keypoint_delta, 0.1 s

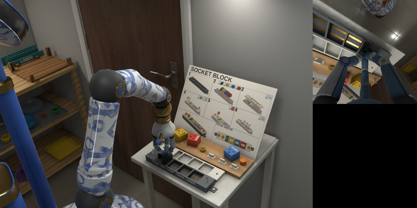R -45 859 1038, 0 100 0, -74 0 67, 0, tips 0 -7 148, 6 4 148, -8 5 147. Base. Camera 934, -5 52 85, 100 10 0

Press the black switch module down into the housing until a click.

R499508499497500504504500498t500505497i493496496m505497497 B500500500
